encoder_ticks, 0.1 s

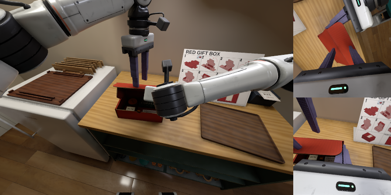R joints 101 22 -98 126 -132 100 114, 495 -76 157, 78 -12 -62, -18 -98 -4, 2. L joints 109 5 -87 58 107 -107 117, 503 26 225, -8 2 -100, -87 49 8, 58. Torso joints 284. Base. Head 0 43. Camera 151 0 458, 73 0 -69, 0 -100 0
3196,2300,931,3479,543,3190,3341,2,3283,2107,1057,2711,3269,832,3380,58,284,0,0,2048,2047,2543

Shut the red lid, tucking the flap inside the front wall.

3192,2306,933,3469,554,3174,3328,0,3271,2106,1055,2722,3267,843,3390,58,284,0,0,2048,2047,2543
